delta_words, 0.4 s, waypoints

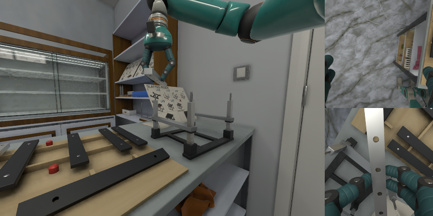R -15 -65 383, -1 100 1, -99 -1 17, 15, tips 0 -16 145, 12 15 146, -12 16 146. L -614 -169 -143, -19 97 18, 70 0 71, 126, tips 0 75 145, 12 -74 147, -12 -74 147. Base. Head -46 6. Camera 186, 0 10 100, 100 0 0

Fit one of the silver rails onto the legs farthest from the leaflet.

R right 101 up 7 away 3 cw 25 close 15t500514494i500489496m500489496 L right 0 B500500500 E500501
